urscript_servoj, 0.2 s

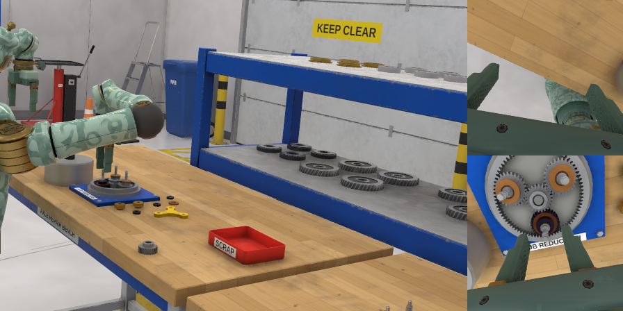R joints 125 38 -92 113 -110 114 52, 473 -140 90, 0 0 -100, -24 -97 0, 41. L joints 148 56 -107 94 164 -135 88, 511 337 198, 0 1 -100, 0 -100 -1, 110. Torso joints 177. Base. Camera -782 -1636 537, 76 62 -19, 64 -76 9
servoj([2.1846, 0.6590, -1.6104, 1.9700, -1.9231, 1.9832, 0.9017]) # right
rq_move(161) # right
servoj([2.5755, 0.9714, -1.8694, 1.6356, 2.8580, -2.3496, 1.5359]) # left
rq_move(0) # left
set_torso([0.177])
set_base([0.000, 0.000, 0.0000])

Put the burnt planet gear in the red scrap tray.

servoj([2.1257, 0.6696, -1.6241, 2.0003, -1.9563, 1.9315, 0.9423]) # right
set_base([0.000, 0.000, -0.0002])
